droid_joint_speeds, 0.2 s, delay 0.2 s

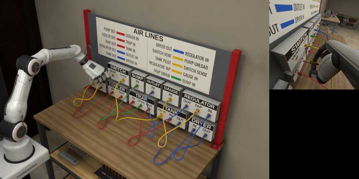R joints -12 27 81 -71 80 109, 771 -20 216, 44 -5 -90, -6 -100 2, 0, tips 26 51 154, 27 80 156, 9 64 89, -14 61 79, -31 59 72. Torso joints 439. Base. Camera -508 -1279 1251, 67 52 -53, 62 -79 0

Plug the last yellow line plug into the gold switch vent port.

[0.00, 0.02, -0.03, 0.01, 0.01, 0.01, 1.00, 0.005, -0.003, 0.000, 0.000, 0.000, 0.000, 0.000, 0.000, 0.000, 0.000, 0.000, 0.000, 0.000, 0.000, 0.000, 0.000, 0.000, 0.000, 0.00]
